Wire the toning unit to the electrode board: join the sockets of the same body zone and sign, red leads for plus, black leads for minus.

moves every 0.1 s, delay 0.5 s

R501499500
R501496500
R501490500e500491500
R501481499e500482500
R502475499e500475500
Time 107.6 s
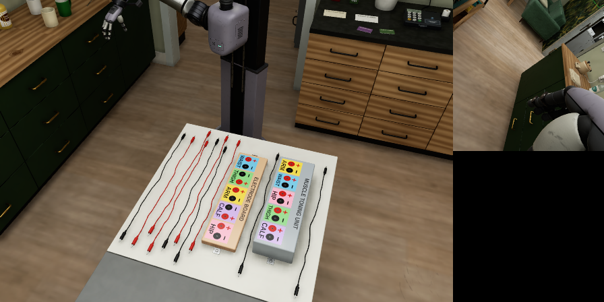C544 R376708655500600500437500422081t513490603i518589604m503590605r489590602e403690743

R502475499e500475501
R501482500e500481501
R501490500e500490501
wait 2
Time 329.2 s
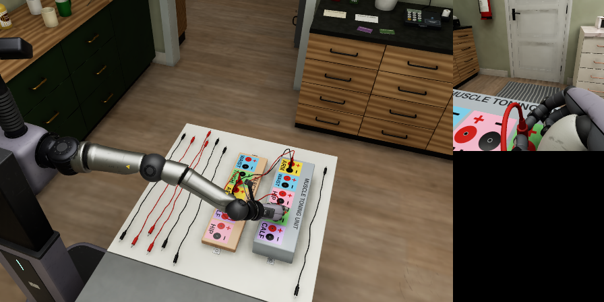C544 R545770463534564569592494460003t515527592i516547593m505538552r492537547e441723464

R499505500
Rt500519489i504484489
hold
hold
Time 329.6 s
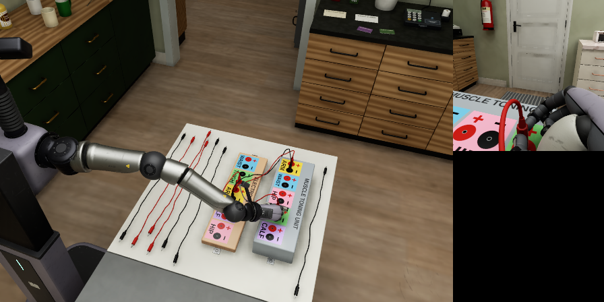C544 R545771463539563567591485461003t515527592i516547592m505538552r492537547e441722465

hold
R498500501500500500500
R498497501t499515492i503487492
R498496501t499505498i501495498
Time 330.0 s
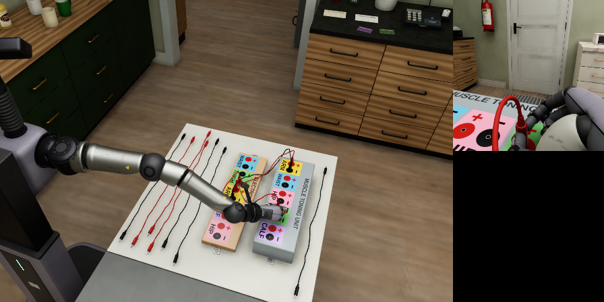C544 R545772463540563567591484461003t517527592i516546592m505538552r492537547e441723464

Rt500499500i500501500
Rt501498500i500502500
Rt501496500i500503500
Rt500495499i499504499
Rt498496499i499507499m500499504r500498503
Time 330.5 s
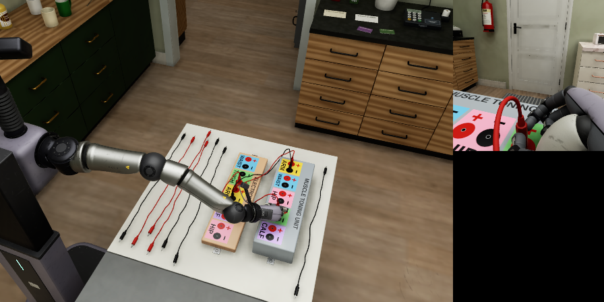C544 R545772463540563567591484461003t517527592i515546592m505538552r492537547e441722464

Rt498500499m500499505r500498505
Rm500498507r500498506
R498497501504500501500i500501500m500499506r500499505
R498494501509500502500t499501500
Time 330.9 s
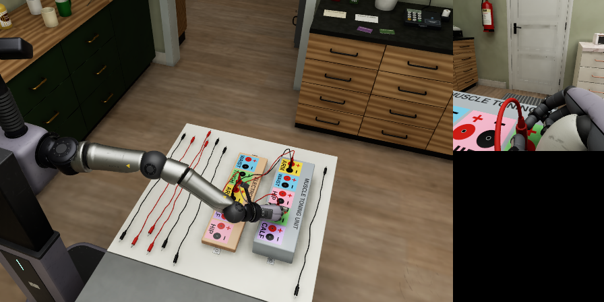C544 R545771463540563567591484461006t517525592i515549592m505538552r492537547e441721465

R498492501514501503500m500500503r500500502
R498492501516501504500
R498492500516501504500
R498492500514501503500
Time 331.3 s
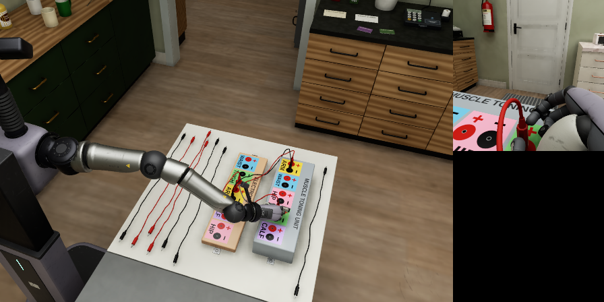C544 R545771463540563567591484461011t516523591i514555591m505537557r492534552e441721465

R498493500509501502500
hold
hold
hold
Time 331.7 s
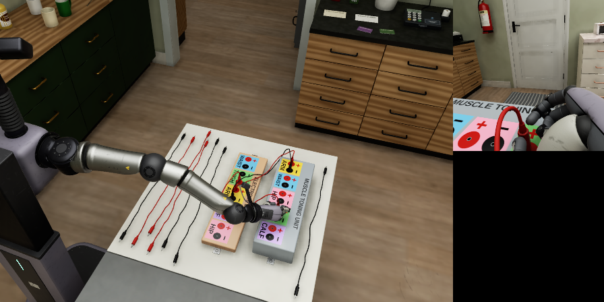C544 R545769463538556574591492459010t515523591i515555591m505536562r492534555e441722463

hold
R498498503
R499497505t500504500i500496501
Rt500505500
